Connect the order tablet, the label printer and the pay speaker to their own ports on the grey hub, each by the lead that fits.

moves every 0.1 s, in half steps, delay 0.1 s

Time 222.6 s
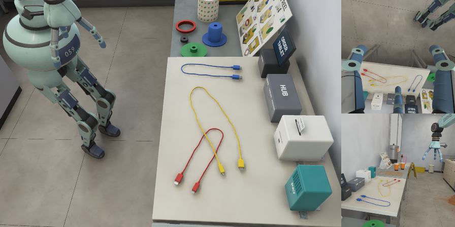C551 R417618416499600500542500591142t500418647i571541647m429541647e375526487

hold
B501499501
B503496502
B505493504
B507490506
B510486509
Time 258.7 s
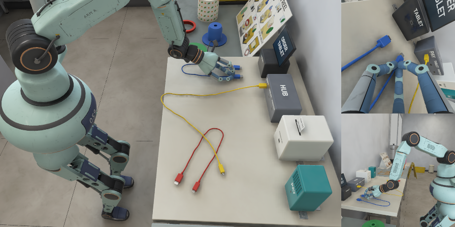C551 R548694460585550484509457410002t500491646i506503644m493507646e469582451

R494474502
R498482501
hold
R500500500
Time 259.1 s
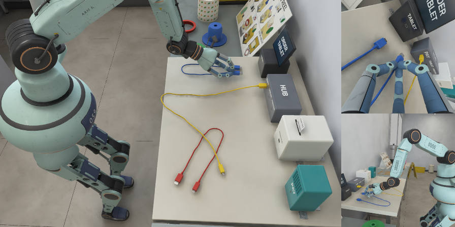C551 R547690461585550484509457410003t500490646i507504645m492507647e468577450

hold
R499500498
R501494489
R501486477
R501476456
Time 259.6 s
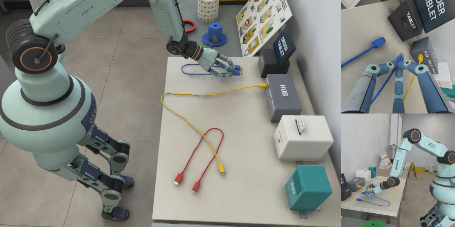C551 R548689459585550484509457410003t500490646i507504645m492507647e468576450

R502470437501500498500
R503462420
R504462409
R505468407
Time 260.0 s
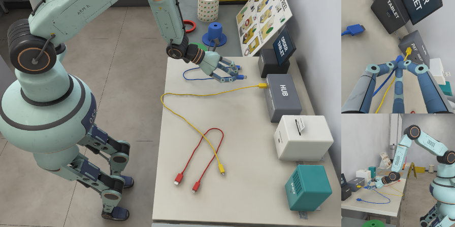C551 R548681444586549485509457410003t500490646i507504645m492507647e468569441

R505476407501500498500
R503482405
R504488403
R504494401
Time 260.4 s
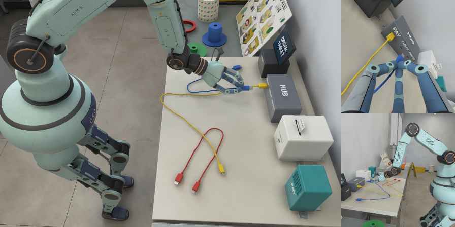C551 R549676423586549486508458410003t500490646i507504645m492507647e469563427

R504498401501500498500
R504502403
R504508403
R505520407
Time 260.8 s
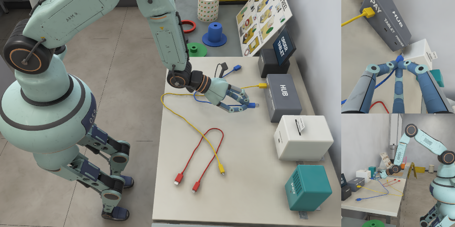C551 R550676402587548486508459409003t500490646i507504645m492507647e470562412

R504532409501498498500
R506542415
R507546420
R509544439
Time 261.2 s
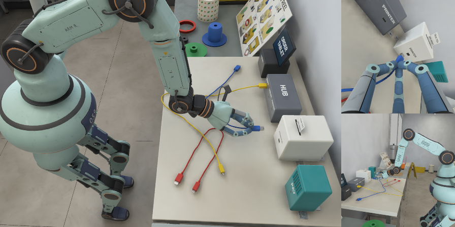C551 R551684382587547487509459409003t500490646i507504645m492507647e472569398

R512540457
R512528478
R510516493
R506508498
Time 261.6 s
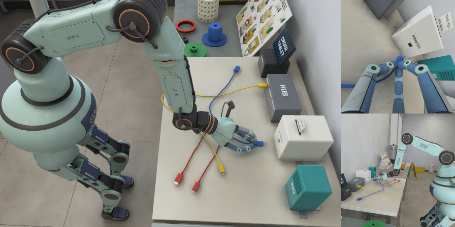C551 R553691374587547487509459409003t500490646i507504645m492507647e475577391

hold
hold
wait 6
R504494501
R509488502
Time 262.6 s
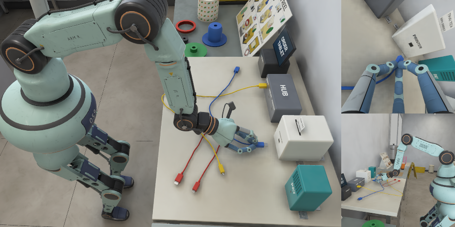C551 R554692374587547487508459409003t500490646i507504645m492507647e475578390

R513478502501498502500
R515472502499498504500
R513478500
R509486502499498502500
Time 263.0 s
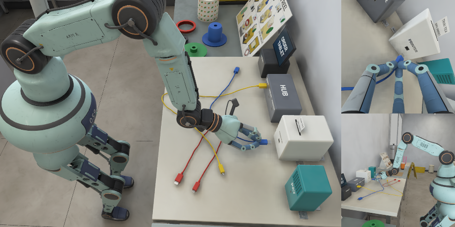C551 R556688374587548488510459409003t500490646i507504645m492507647e474575391

R504492501
R502496499500500500500
hold
hold
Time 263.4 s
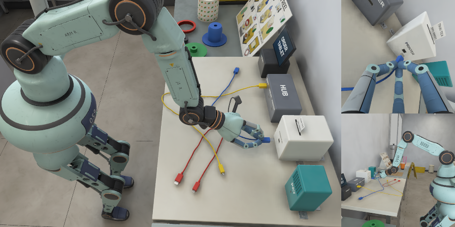C551 R557686374586549488511459409003t500490646i507504645m492507647e473573392

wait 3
R509498502
R516496504
R513500502
R510502499
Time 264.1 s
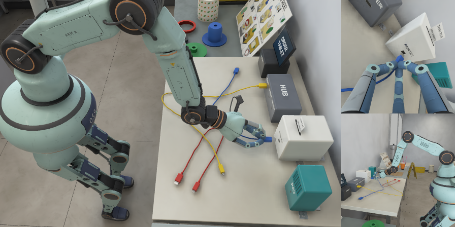C551 R559685375586549488511459409003t500490646i507504645m492507647e474573392

R508502498
R505504496
R503504497
R505502496
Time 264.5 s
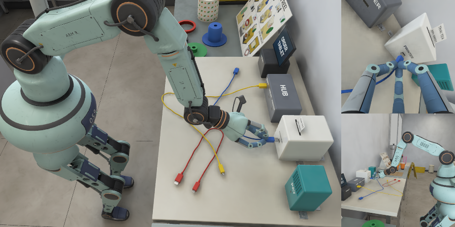C551 R561686374586549488511459409003t500490646i507504645m492507647e474574392

R505502496
R505502496
R504498499
R505496503
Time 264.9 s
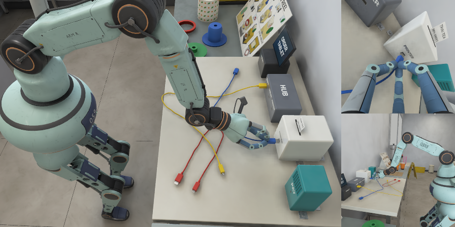C551 R562686373586549488511459409003t500490646i507504645m492507647e474575392

hold
hold
R502500501502500499500
Rt500503498i498499499m504496497
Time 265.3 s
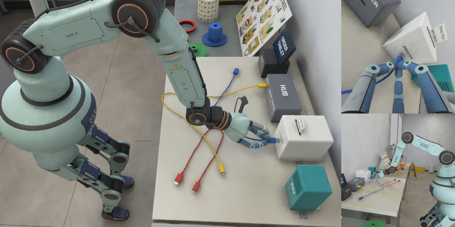C551 R562686374586549488511459409002t500490646i507504645m492506647e474575392

Rt500504498m505496497
Ri497498498
R506500498i498499499
R510498499
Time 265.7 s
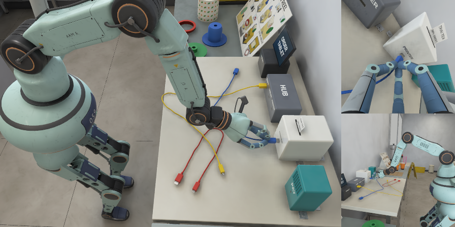C551 R562686374586549488510460409002t500491646i506503645m492506646e474575392

R516496499m504496498
R527496498t500503499i499500500
R533496498m505497498
R531498499
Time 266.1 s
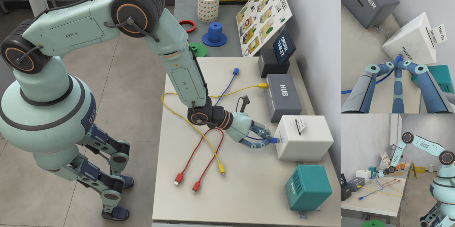C551 R564686374586550488511460409003t500490646i506503645m491505647e474575392

R535496498
R533498498m506497497
hold
R529496500
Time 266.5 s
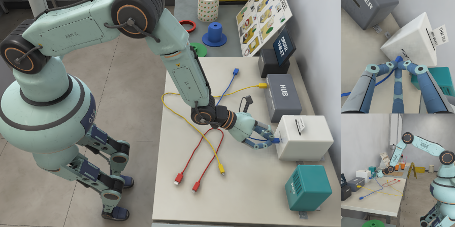C551 R565685373585551488511460409004t500490646i506504645m489507647e475576392

R516498499
R504500501
R496502501
R492502500
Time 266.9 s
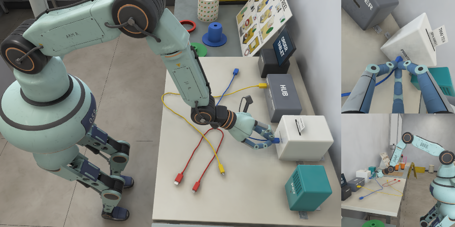C551 R565685374586550488511460409003t500491646i506504645m489507647e475575392

hold
hold
R498500501
hold
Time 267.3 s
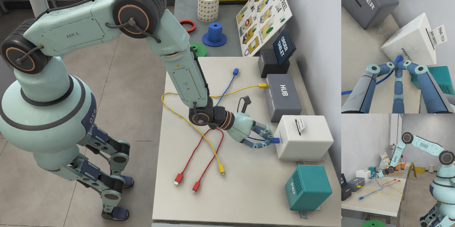C551 R564686374586549488511460409001t500491646i506504645m492506646e475576392

hold
R502500499t500499500i502501500m500498499
Rt500493500i507504501m494501500
R502500501t500489501i511506502m491504501
Rt500490501m490504501
R496494501i506503501
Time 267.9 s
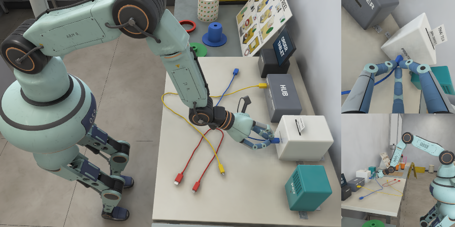C551 R565686374586549488511460409012t500485646i511507646m489507646e475576392

R487486500m497501500
R476474505500498500500
R466466512500494500500
R462464532498484501500
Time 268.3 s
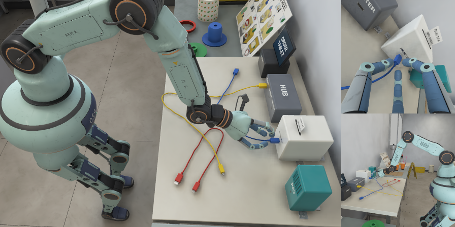C551 R562683374586549489511460409024t500480647i517510647m482510647e473572392

R466470552498472501500
R476480574500460500500
R485492588500452500500
R488496598500448500500
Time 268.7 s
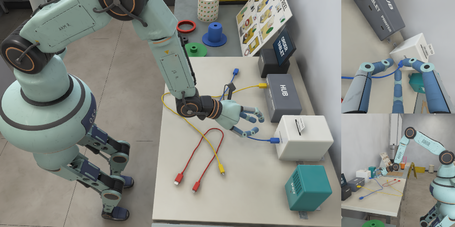C551 R555676385587549505528459413024t500480647i517510647m482510647e469564393

R489498597498448501500
R490498599498446501500
R490500599500446500500
R491502597500446500500
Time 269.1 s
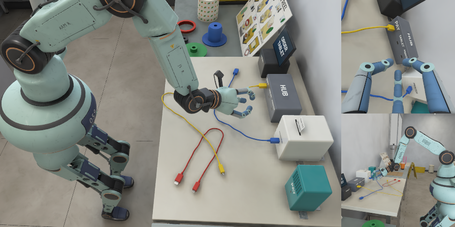C551 R552675407579550537559458431024t500480647i517510647m482510647e469564394

R490504599500446500500
R492508598500448500500
R491512597500448500500
R493516588499452498500
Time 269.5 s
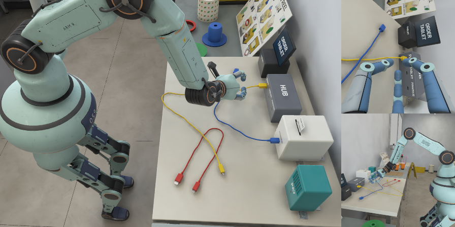C551 R549676430559550564581458459024t500480647i517510647m482510647e472568398

R494518577499460498500
R496514556500470500500
R497508532500482500500
R498504515500492500500
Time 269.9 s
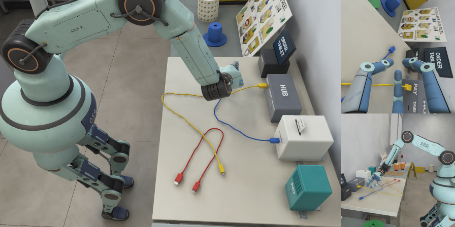C551 R547679446538550578589457485024t500480647i517510647m482510647e476575403

hold
hold
hold
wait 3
R504500513
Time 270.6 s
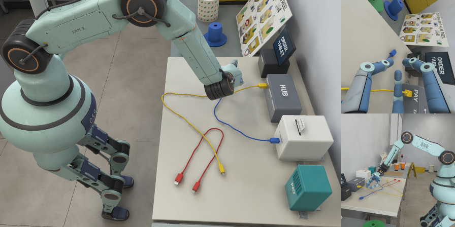C551 R547680448535550579589457488024t500480647i517510647m482510647e476576404

R509502529500502500500
R516508545500504500500
R521518556500504500500
R519536549500504500500
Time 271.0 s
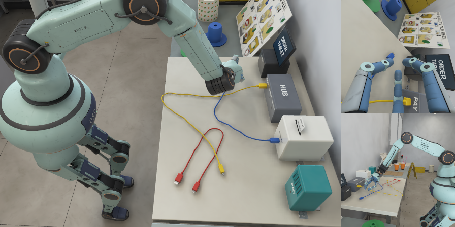C551 R550681456536550579589457486024t500480647i517510647m482510647e477577407

R511550530
R507554515
R504546505
R500532500
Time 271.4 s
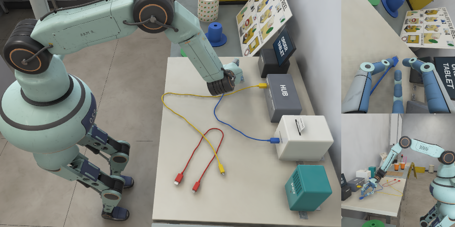C551 R552692462537550578589457485024t500480647i517510647m482510647e480586412

R500520500
R500508500
hold
hold
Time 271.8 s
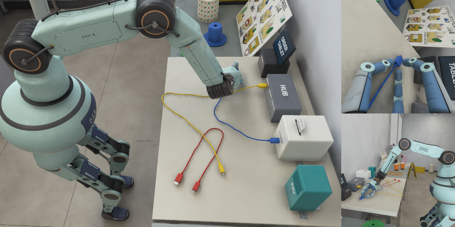C551 R552695462537550578589457485023t500481646i517510647m484511646e481590412

Rt500504501i495497500m503497501
R500502500m503497500
Rt500504500m504496500
Rt500505500i495497500m505496500
R501502502t500505500
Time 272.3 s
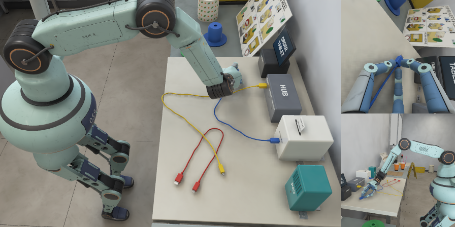C551 R552695462537550578589457485014t500486647i513507647m487508647e481590412

R501504502t500502500i497498499m502498499
R500504500t500505497i492496496m507496496
R500506500t500504498i494496497m505496497
R500508500
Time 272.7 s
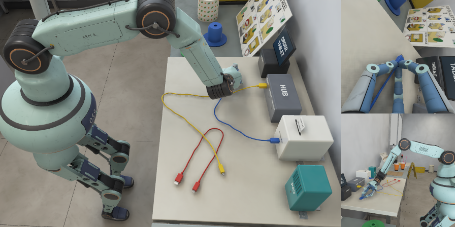C551 R552696462537550578589457485003t500490646i507504645m492506646e481591412

R500510500i498499499
hold
R500508500t500503498i497498498m504495497
R500504500
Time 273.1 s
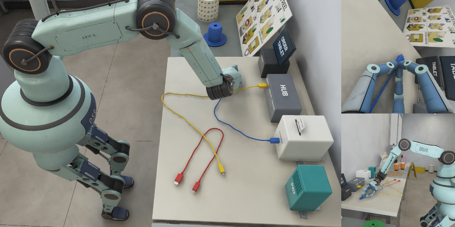C551 R552696462537550578589457485002t500491646i506504645m492507646e482591412

R500500500
R500496500t500503499
R500494500
R499486498t500502499i499499499m503497498
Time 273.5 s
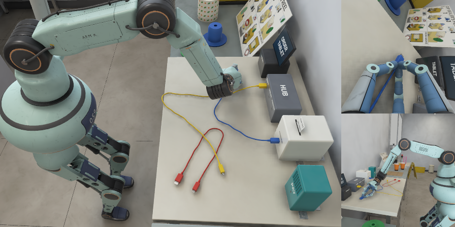C551 R552696462537550578589457485002t500490646i506503645m492506646e481591412

R499480496t500502499i499499500m502497499
R496474495
R496474495
R499482496
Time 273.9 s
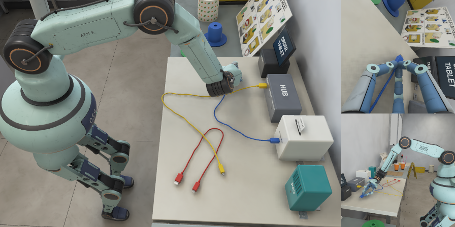C551 R552691461537550578589457485003t500490646i506503645m492506646e480587412

hold
hold
R500494494500508500500
R500486485502516499500
